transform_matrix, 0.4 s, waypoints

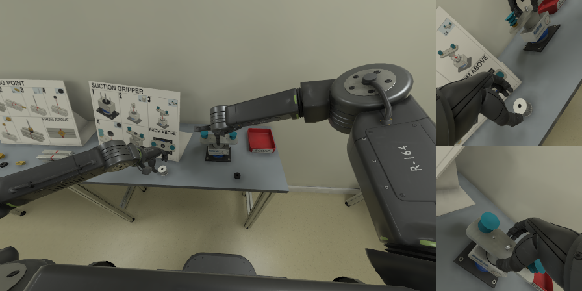R 560 25 110, 0 0 -100, 100 0 0, 45, tips 13 10 105, 20 68 105, 5 68 105, -8 33 54, -18 32 49. L 446 255 62, 0 0 -100, -96 29 0, 45, tips 13 -10 105, 20 -68 105, 5 -68 106, -8 -34 56, -18 -33 50. Base. Head 3 49. Camera 132 6 554, 66 3 -75, 5 -100 0
right matrix: -0.003 1.000 -0.004 0.560 1.000 0.003 0.005 0.025 0.005 -0.004 -1.000 0.110; gripper: 0.045; thumb: 0.013 0.010 0.105; index: 0.020 0.068 0.105; middle: 0.005 0.068 0.105; ring: -0.008 0.033 0.054; little: -0.018 0.032 0.049
left matrix: -0.291 -0.957 0.005 0.446 -0.957 0.291 0.002 0.255 -0.003 -0.004 -1.000 0.062; gripper: 0.045; thumb: 0.013 -0.010 0.105; index: 0.020 -0.068 0.105; middle: 0.005 -0.068 0.106; ring: -0.008 -0.034 0.056; little: -0.018 -0.033 0.050
base: 0.000 0.000 0.000
head: 0.050 0.850

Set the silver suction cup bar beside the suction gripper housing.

right matrix: -0.002 1.000 -0.004 0.560 1.000 0.002 0.005 0.025 0.005 -0.004 -1.000 0.127; gripper: 0.030; thumb: 0.015 0.039 0.098; index: 0.019 0.053 0.103; middle: 0.005 0.053 0.101; ring: -0.008 0.033 0.051; little: -0.017 0.032 0.046
left matrix: -0.291 -0.957 0.005 0.446 -0.957 0.291 0.003 0.255 -0.004 -0.004 -1.000 0.062; thumb: 0.012 -0.010 0.105; middle: 0.005 -0.067 0.106; ring: -0.009 -0.034 0.055; little: -0.018 -0.033 0.049
head: 0.051 0.850
